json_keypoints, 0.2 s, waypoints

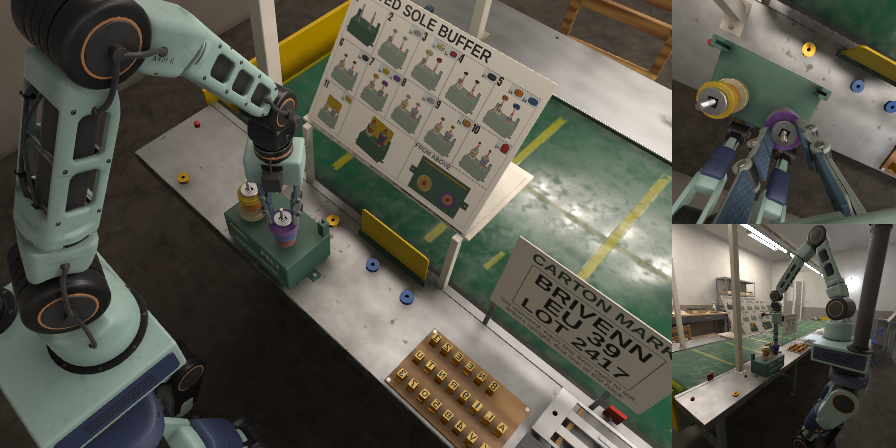R 402 11 186, 0 0 -100, 66 -75 0, 35. Base. Camera 36 -508 1060, 40 41 -82, 72 -70 0
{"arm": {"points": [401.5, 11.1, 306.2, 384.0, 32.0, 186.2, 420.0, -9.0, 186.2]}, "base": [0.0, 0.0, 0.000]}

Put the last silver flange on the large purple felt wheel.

{"arm": {"points": [400.7, 10.4, 305.2, 378.6, 36.6, 185.2, 424.0, -15.1, 185.3]}, "base": [-0.1, 0.1, 0.000]}
